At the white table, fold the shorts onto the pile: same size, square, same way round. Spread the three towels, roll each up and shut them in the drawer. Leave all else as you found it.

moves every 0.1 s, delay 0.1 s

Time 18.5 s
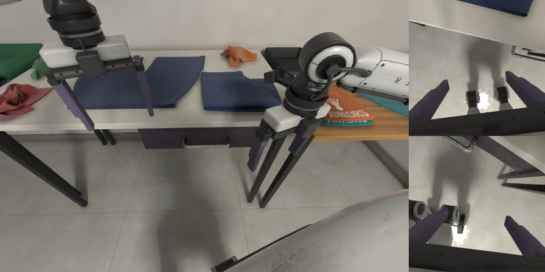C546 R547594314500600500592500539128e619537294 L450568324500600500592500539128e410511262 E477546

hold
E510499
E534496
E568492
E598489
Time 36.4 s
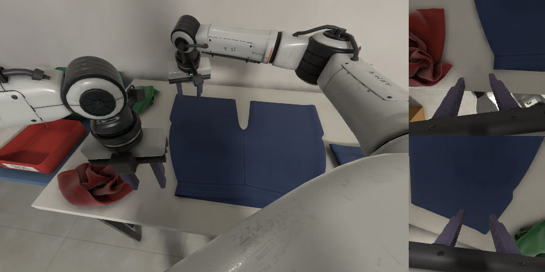C548 R485598383495593537402502481055e559537330 L469598292500600499600500505055e404522255 E471549

R479510539509506503500 L531513508500510500500
R480510537509506503500 L531513508500509499500
R483508531507505502500 L526511506500507499500
R488506522505504502500 L518507504501505500500
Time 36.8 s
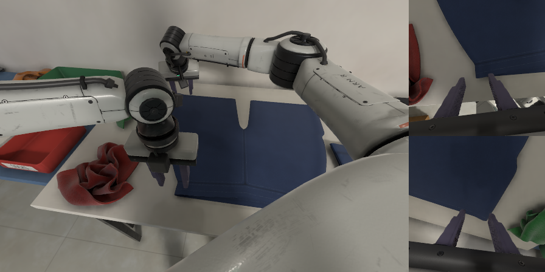C549 R477602399496587548401501490052e544539329 L482603296500600499600500491052e416525263 E471549

R494502512 L509503503501503500500
R498500504502500501497 L503501501500501500497
R499500500501500500497 L500500500500500499497
L500500500500500499497
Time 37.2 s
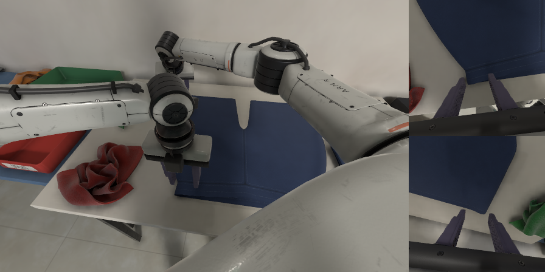C548 R473604405497585552400500493052e538541328 L487605297499600500599501486052e421526265 E471549

R500500500500500500500 L500500500500500500500
R501500500500500500497
hold
hold
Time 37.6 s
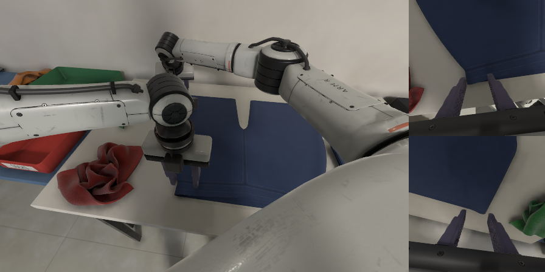C548 R474604405497585553400500494049e538541328 L487605297500600500599500486049e420526265 E471549

R499505501 L500505501
R499511502 L500510501
R499517503 L500516502
R499518504 L501519502
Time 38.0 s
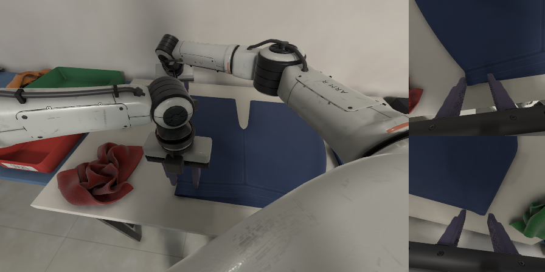C548 R473607406497585553400500494049e537543327 L488608297500600500599500486049e421529266 E471549

R499516503 L501516502501500500500
R499512502 L501511502e502501501
L500506501e500499500
R500501500
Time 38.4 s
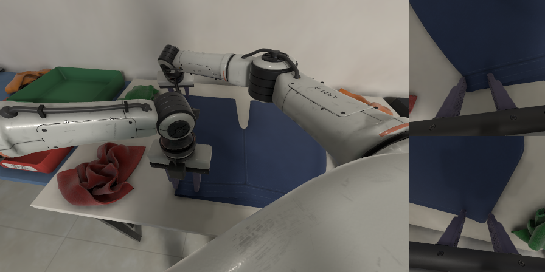C548 R473613407497585553400500494049e535546327 L488614298500600500599500486049e422531266 E471549

hold
hold
hold
R500501501 L500501500
R500502502 L500502500
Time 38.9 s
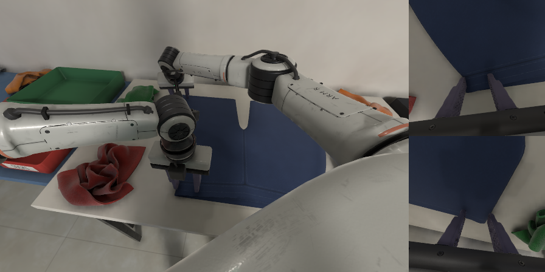C548 R473614407497585553400500494049e535546327 L488615298500600500599500486049e422531266 E471549

R500503502 L500502500
R499503501 L500502500
R499502501 L500502500
R500502501
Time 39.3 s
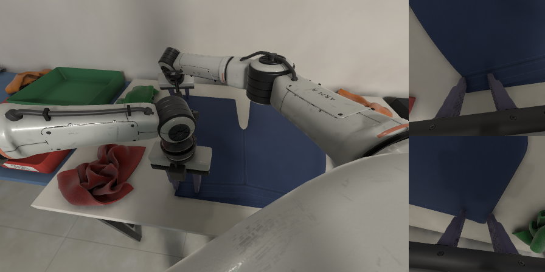C548 R473615407497585553400500494049e534547326 L488616298500600500599500486049e422531266 E471549

R500502501 L500502500
R500502501
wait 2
R500503501 L500502500
hold
L500503500
hold
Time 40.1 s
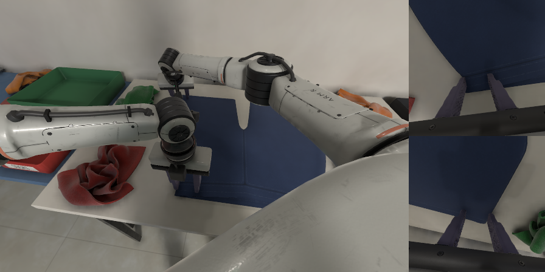C548 R473615408497585553400500494049e533547326 L488616298500600501599500486049e422532267 E471549

R501503502500499501493 L501503500500500500493
R502503502 L502503499
R504504501500500500490 L503503499499500500490
R504504501500500500493 L504503499499500500490
R504504501500500500490 L504503499500500500490
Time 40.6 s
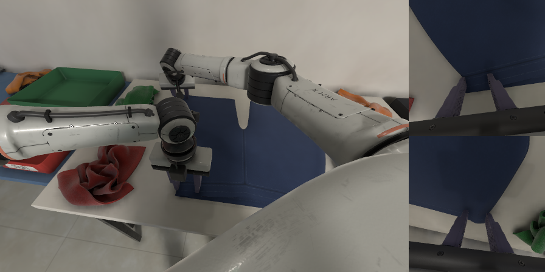C548 R474615408496585553400500493039e535547327 L488616298500600500599500486045e422532267 E471549

R504504502 L504503499500500500490
R504504502499500500491 L504503499500500501490
R506505502 L503503499499500501492
R505505501500500500493 L503504499499500500490
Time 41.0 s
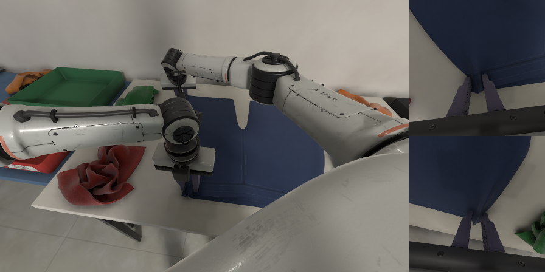C548 R475615408496585553400500493020e536547327 L490616298500600501599500486025e423532267 E471549

R506504501 L503504499
R505505501500500500495 L504503499500500500492
R506505502 L505503498
R507505502499501499495 L504504498
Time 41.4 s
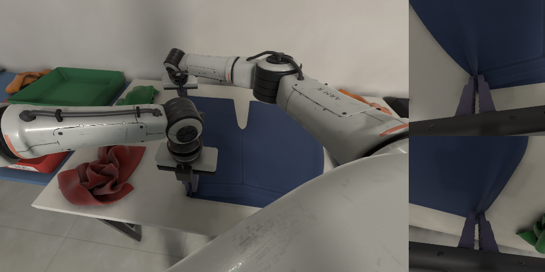C548 R476615408495584553400499493008e538547328 L492616298500600501599500486007e424532268 E471549

R506505501 L504504498
R505505501 L503503499
hold
L502503499
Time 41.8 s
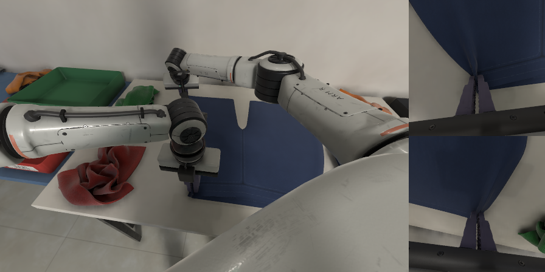C548 R477615409496585553400500493004e539547328 L493616298500600501599500486007e425532268 E471549

R503506501
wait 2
R504499501501500500500 L502499499
R505490501 L502494499499501500500
R506480501503499500500 L503489499498501500500
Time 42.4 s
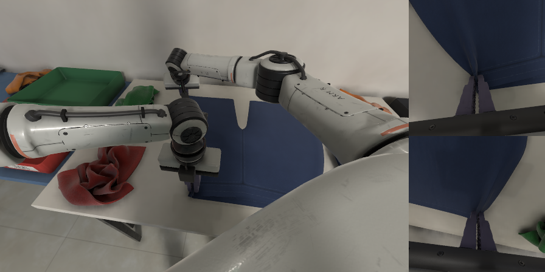C548 R478614408496584553400500493004e541547328 L493616298500600501599500486007e426532268 E471549

R505472499504499500500 L504485499
R507471499503499499500 L504485499499499500500
R508471500502499500500 L505486498500498500500
R508471500503498500500 L505487498500497500500
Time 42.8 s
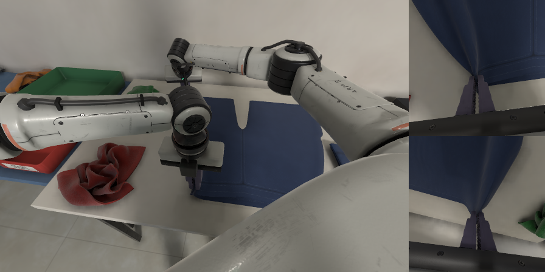C548 R481604408496582557400500492004e547542329 L494610297500600499599500486007e427530268 E471549

R510472499503498500500 L505487499500496500500
R511472499502499500500 L506488499500496500500
R512473499502499500500 L507489499499496500500
R513474499502498500500 L507488499499496500500
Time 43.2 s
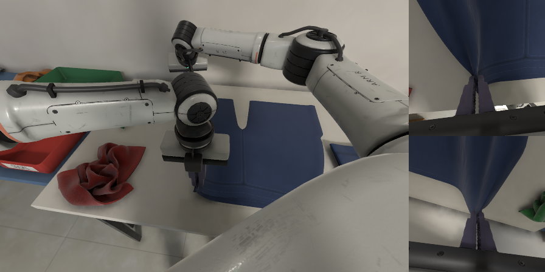C548 R485592408494580560401500489004e554537330 L497604297500600500600500491007e428527268 E471549

R515475499502498501500 L508488499500495500500
R516476498502498501500 L509488498500495500500
R517477498502498500500 L510488498500495500500
R519478498501498500500 L510488498500495500500
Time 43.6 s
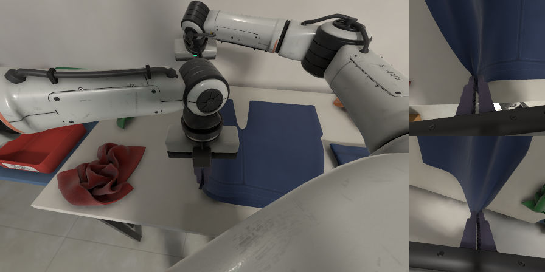C548 R492580406491578562401500486004e565532329 L501599296500600499600500499007e432524269 E471549

R520479498501498500500 L510489498500495500500e509490500
R517482498501498500500 L509491498500496500500
R512487499 L507493499
R506494500 L504496499499499500500
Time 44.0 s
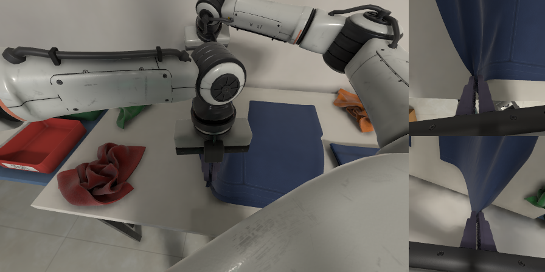C548 R499572405489577563401500483004e571530328 L504594296500600500600500505007e435521269 E471549

R502499500
hold
hold
hold
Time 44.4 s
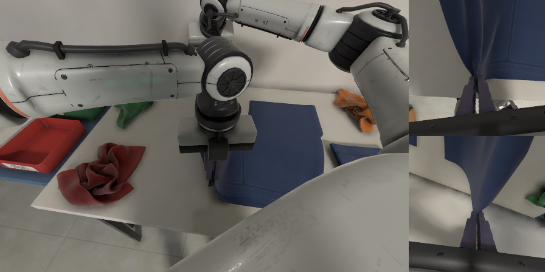C548 R500571405490577563401500483004e573529328 L505593296500600499600500506007e436520269 E471549

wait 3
B500500495
B500500484
B500500468
R502500501 B500500453
R503500501 B500500442
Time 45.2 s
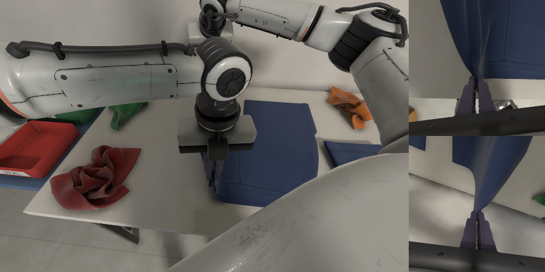C548 R500571405490577563401501483004e573529328 L506593296500600499600500506007e436520269 E471549

L501500500 B500500434
R501499500 B500500430
L501500499 B500500430
B500500435
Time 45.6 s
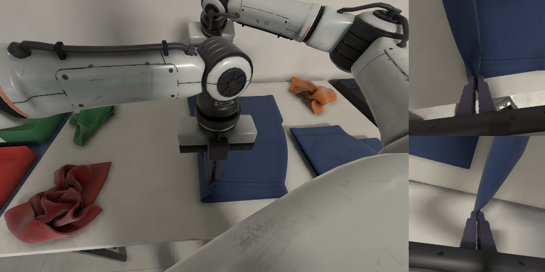C549 R501571405489577563401500483004e577529326 L506593296500600499600500506007e438520271 E471549

R500500500 B500500443
B500500455
R499500500 B500500469
R498500500 L499500500 B500500485
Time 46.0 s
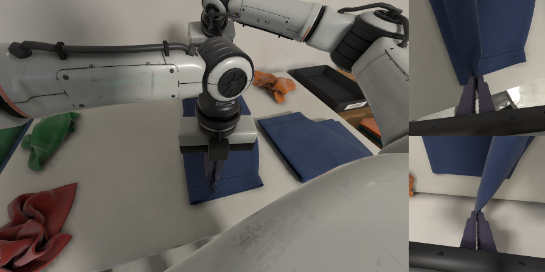C549 R501571405489577563401500483004e574529328 L506593296500600499600501506007e436520269 E471549

R497500500 L498500500
hold
hold
hold
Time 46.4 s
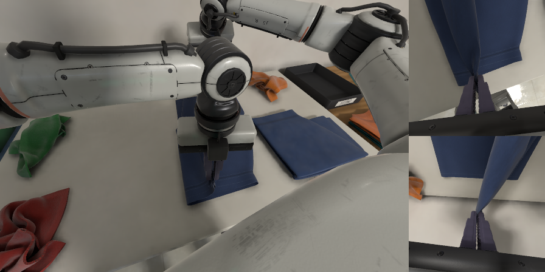C548 R500571405489577563401500483004e573529328 L505593296500600499600500506007e436520269 E471549

hold
hold
R500500500
L500500500
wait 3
R499500500
R497500500 L499500500 B500500499
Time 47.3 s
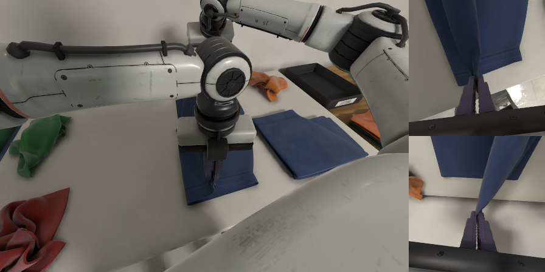C548 R500571405489577563401500483004e573529328 L505593296500600499600500506007e436520269 E471549

R496500500 L498500500 B500500496
R496500500500499500500 L498500499500499500500 B500500493
R495500500 L498500499 B500500491
R492499500500499500500 L497500500500499500500 B500500490
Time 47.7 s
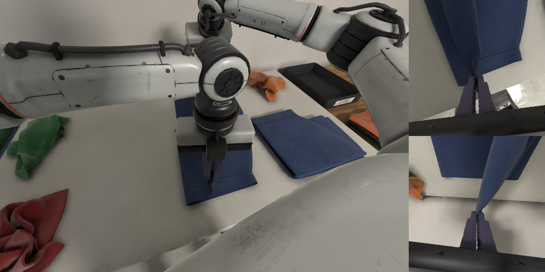C548 R499571405489577562402500482004e572529328 L505594296500600499600500507007e435520269 E471549

R489499500500498500500 L495500500500498500500 B500500488
R486500499500498500500 L494500499500498500500 B500500485
R484500499500498500500 L493500499500498500500 B500500483
R482500499501497500500 L492500499500497500500 B500500482
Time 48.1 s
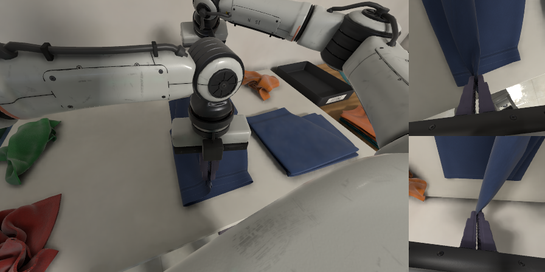C548 R494571405488578562402500480004e569529329 L503594296500600499600500509007e433520268 E471549

R478500498501497500500 L491500499500497500500 B500500481
R476499497500497500500 L490500498500496500500 B500500479
R474499497500496500500 L489499498499496500500 B500500478
R473499497500496501500 L488499498499496500500 B500500477
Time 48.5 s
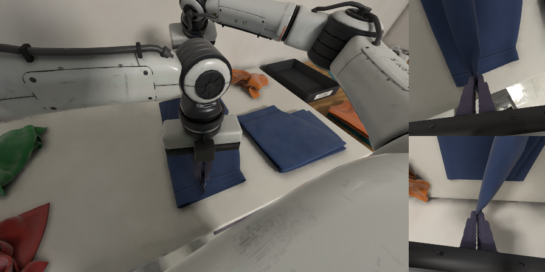C548 R484571404485578561403501475004e561529329 L498594295500600499599500515007e429520268 E471549

R472500496501496501500 L488500498500496500500 B500500477
R470499495501495500500 L487501498500496500500 B500500476
R469500494500495500500 L487500497500495500500 B500500476
R469500494500496500500 L487500497500495500500 B500500477
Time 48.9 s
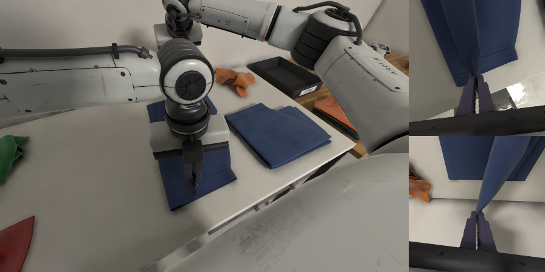C548 R471571402480577560405501468004e552529329 L493594294500600499598500521007e424520266 E471549

R469500493501496500500 L487500497500496500500 B500500477
R469499492501495500500 L487500496499495500500 B500500478
R471500493500495500500 L487500496499495500500 B500500478
R472500492500496500500 L487500496500496500500 B500500479
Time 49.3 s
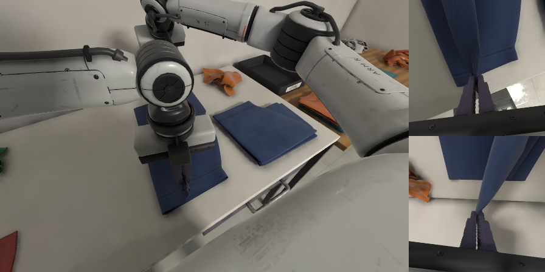C548 R458571398476577559408501461004e542529328 L487593293500600499596500528007e418520264 E471549

R472500492500496501500 L488500496500496500500 B500500481
R473499492500496501500 L489500496500496500500e491495494 B500500482
R475500492500496500500 L489500496500496500500 B500500484
R478500492501496500500 L490499496500496500500 B500500485
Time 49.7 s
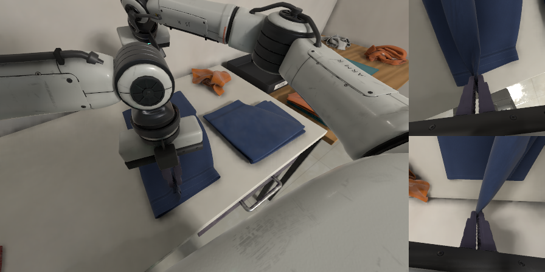C548 R447571395473578557410500457004e534529326 L483594291500600499594500533007e414519261 E471549

R479500492501497500500 L491499496500497500500 B500500487
R482499494500497500500 L493500497499497500500 B500500490
R483499494 L493500497499498500500 B500500492
R486500495500498500500 L494500498500498500500 B500500494
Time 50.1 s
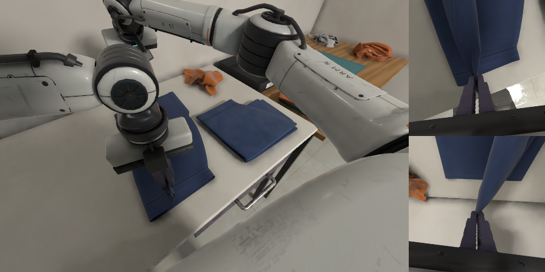C548 R438571392470578555412501452004e526529324 L479593290500600499592500538007e411518259 E471549

R489500495501498500500 L495500498 B500500496
R493500497 L497500498500499500500
R494500497500499501500 L498500499500499500500
R495500498 L498500499500499500500
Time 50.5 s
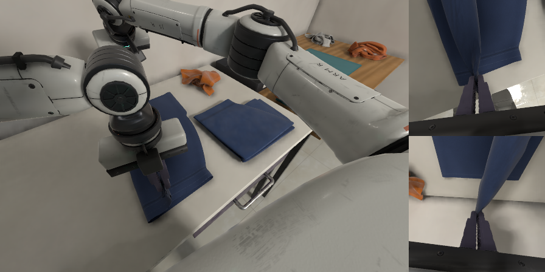C548 R433571390468577555414501449004e522529322 L476594289500600499591500541007e408518257 E471549

R497500499
hold
hold
hold
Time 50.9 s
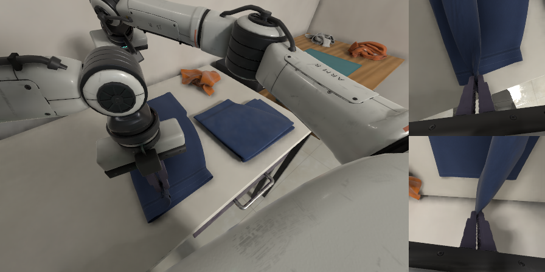C548 R432571389468577555414500449004e522529322 L476594289500600499591500541007e408518257 E471549

R500500500 L500500500
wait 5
R495493497501498501500 L499496500500498500500
R489485494501495501500 L497491499500496500500
R483479490502492501500 L495487498500494500500
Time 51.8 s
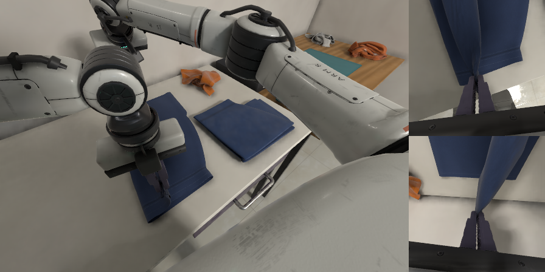C549 R431570389467577555415500448004e522529322 L476593289500600499591500542007e408518257 E471549

R478478487503491502500 L494486498500492500500
R476480485503491502500 L494488497500492500500
R476485485503491502500 L494490496500493500500
R474489483502492502500 L494491495500494500500
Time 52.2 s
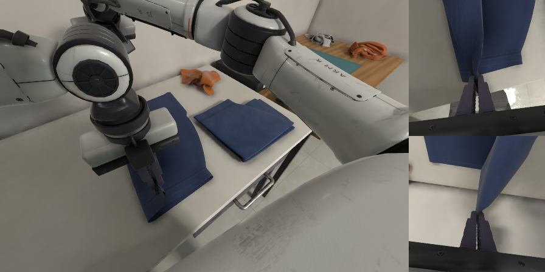C548 R421561383457574552423500436004e518525319 L473587288500600500585500552007e405515254 E471549

R474492482502493502500 L493493495500495500500
R473494481502494502500 L492494494500495500500
R473495481501494502500 L492495493500496500500
R477497484501495501500 L493497494500497500500
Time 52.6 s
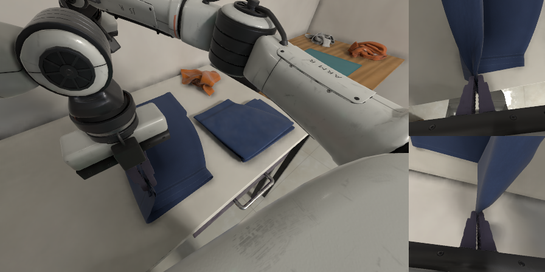C548 R411558376451572550429500430004e513525316 L470584286500600500581500558007e403513251 E471549

R483499488501497501500 L494499495500498500500
R491500494
hold
R500500500500499500500
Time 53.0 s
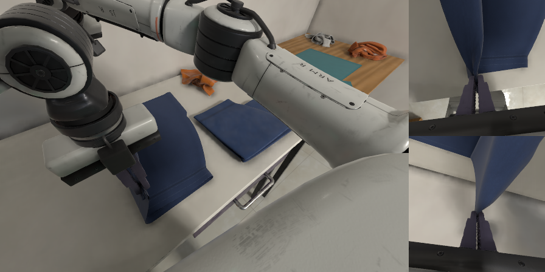C548 R404557370448571548432500426004e508524312 L468583284501600500579499561007e401513249 E471549

hold
hold
hold
hold
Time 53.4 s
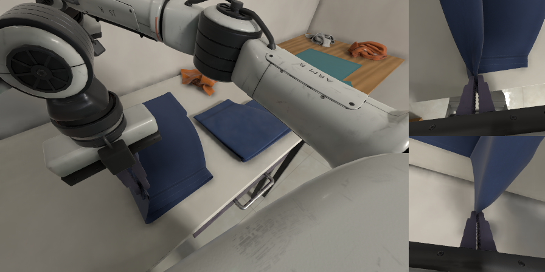C548 R404557370447571547433500426004e508524312 L468583284500600500579500561007e401513249 E471549

L500500500500499500500
hold
hold
hold
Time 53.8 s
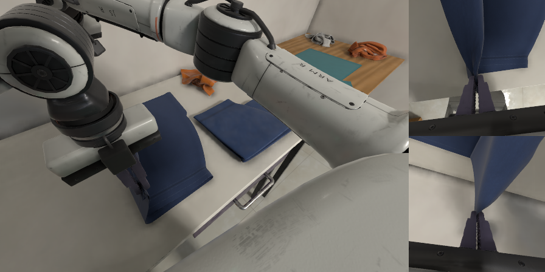C548 R404557370447571547433500426004e508524312 L468584284500600500579500561007e401513249 E471549

hold
hold
hold
hold
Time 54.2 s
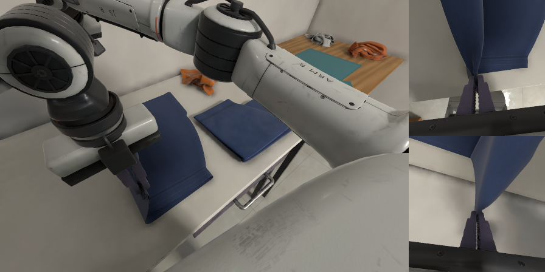C548 R404557370447571547433500426004e508524312 L468583284500600500579500561007e401513249 E471549

hold
hold
hold
hold
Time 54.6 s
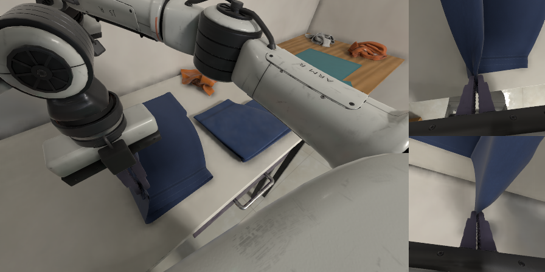C548 R404557370447571547433500426004e508524312 L468583284500600500579500561007e401513249 E471549

hold
R501500501 L501500500
R504504503499500501500 L502501501
R509510507499500502500 L505503503
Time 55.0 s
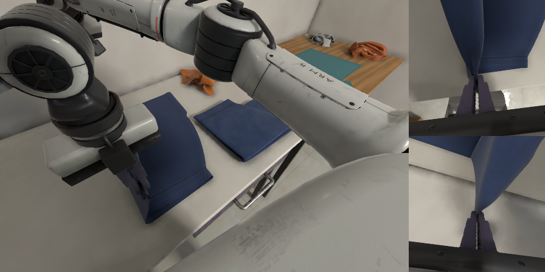C548 R405558371447571547433499426004e509525313 L468584284500600500579500561007e401513250 E471549

R513515510498500503500 L507505505
R515518512497500503500 L508507507
R516518513497500503500 L508507507
R516519513498500503500 L509507506
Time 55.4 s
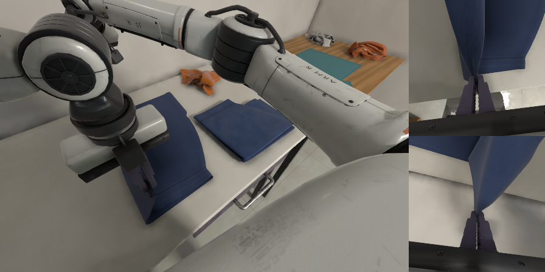C548 R410564375445570545433495426004e515529318 L471586286500600500579500561007e403514252 E471549

R516519513498500504500 L509508506500500501500
R517519512497500504500 L509509507
R517518512497500503500 L509509507
R516519512498499503500 L508509507
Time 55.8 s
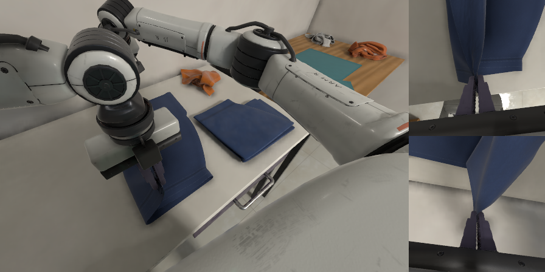C548 R417572380441569543433488427004e525535323 L475590289499600500579501561007e408515256 E471549

R516519512498500504500 L508510506
R516519513498500504500 L509510507
R516519513498500503500 L509511506e509502506
R516520512498500503500 L508511506
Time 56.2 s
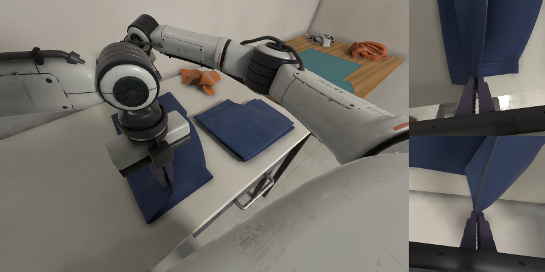C548 R424580386438567540434483427004e533541326 L478594292499600500579501561007e411518259 E471549

R516519512498500504500 L508511506
R515519512498500504500 L508512507
R512515510498500503500 L507510505
R509511507499500502500 L505507504
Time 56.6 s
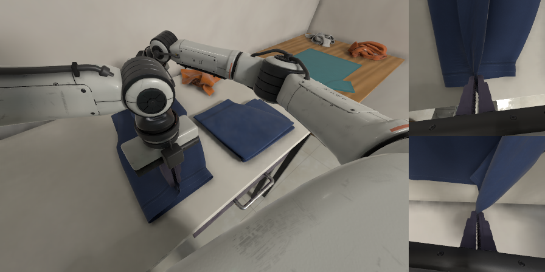C549 R431589391434565538435477428004e540547328 L482599295499600500579501561007e415520262 E471549

R505505504
L501501500
hold
hold
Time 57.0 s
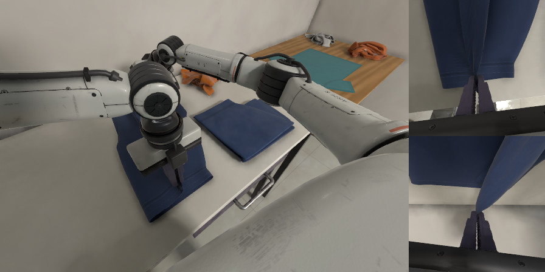C548 R433591393434564538435476428004e542549328 L483601296499600500579501561007e417521263 E471549

hold
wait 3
R501501501 L505502504
R502501503500500501500 L511505508
R505502505 L515508511500500499500
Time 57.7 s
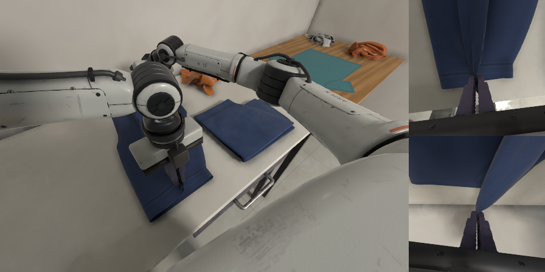C548 R433591393434564538435476428004e542549328 L484601297499600500579500562007e418521263 E471549

R506503506499500501500 L515510511
R507504506499500502500 L512510509
R508505507499501502500 L508508506
R510507507499500502500 L505507503
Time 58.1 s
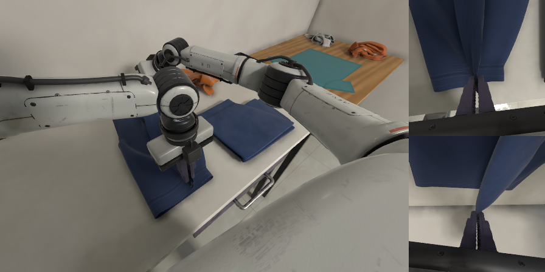C548 R436592395432563538436474428004e543550328 L490605301500600500579500561007e424525266 E471549

R510509508499500502500 L503507502
R511512509499500502500 L503507502
R511514509498500502500 L503506502
R513516510 L502506502
